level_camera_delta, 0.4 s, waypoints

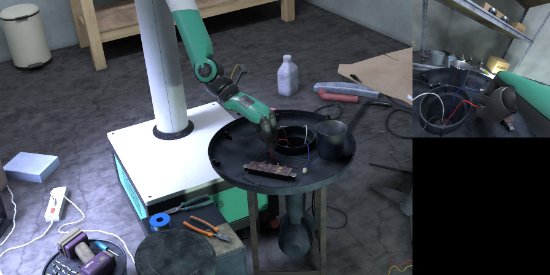R 95 814 1323, 30 95 -5, 54 -21 -81, 0, tips 22 51 153, 25 66 155, 9 56 79. Camera 1303, -5 51 86, 99 11 0

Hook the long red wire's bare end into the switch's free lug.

R503495497511496497500t501510497i502490496m500500500
